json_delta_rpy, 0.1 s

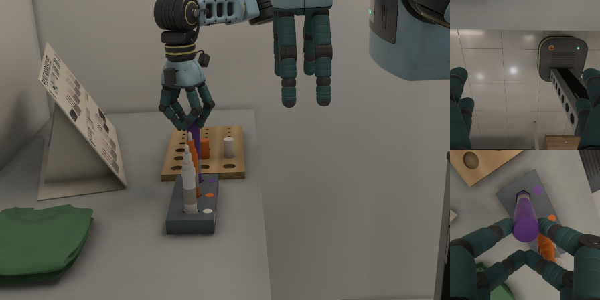R 472 -104 169, -2 1 -100, -87 49 2, 18, tips 19 -16 130, 19 18 131, -19 5 126, -19 -5 126. L 292 362 377, 0 0 -100, 0 -100 0, 112, tips 19 66 131, 19 -66 131, -19 -66 131, -19 66 131. Base. Camera 362 1048 560, 3 -93 -37, -100 -2 -4

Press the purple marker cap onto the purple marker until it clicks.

{"right": {"position": {"x": 0.7, "y": 0.1, "z": 1.8}, "grip": 0.03}}
